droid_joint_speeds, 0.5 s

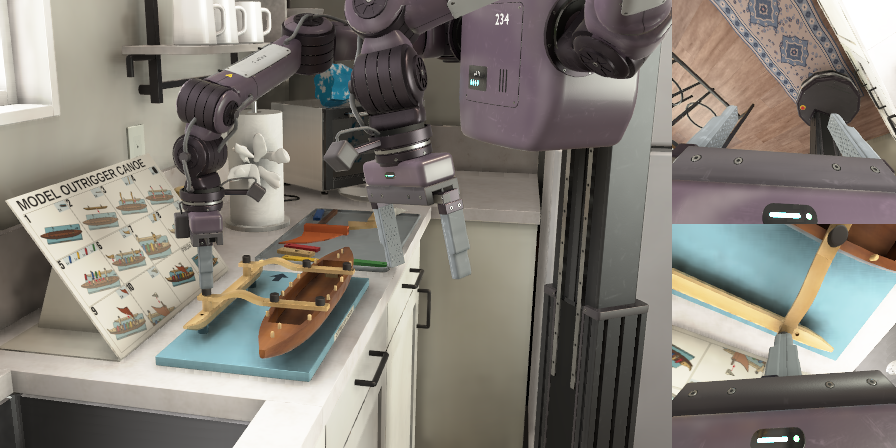R joints 88 5 -113 49 -71 13 141, 602 -74 97, 0 0 -100, 7 100 0, 0. L joints 131 50 -142 105 -80 22 145, 424 350 234, -18 12 -98, 19 -97 -16, 110. Torso joints 896. Base. Camera 803 1086 487, -33 -91 -25, -94 34 0

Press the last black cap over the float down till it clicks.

[-0.08, -0.08, -0.05, -0.18, 0.04, 0.04, -0.07, 1.00, -0.03, -0.04, 0.00, -0.05, 0.01, 0.02, -0.02, 0.00, -0.002, 0.000, 0.000, 0.000]
